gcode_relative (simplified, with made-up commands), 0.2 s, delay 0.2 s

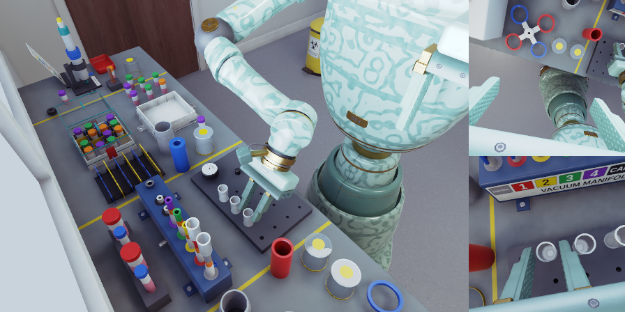R 510 1 70, 54 0 -84, 0 -100 0, 30. L 445 258 410, 0 0 -100, 0 -100 0, 110. Base. Camera 768 296 657, -41 -55 -73, -77 64 -4

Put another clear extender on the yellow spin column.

G4 P0
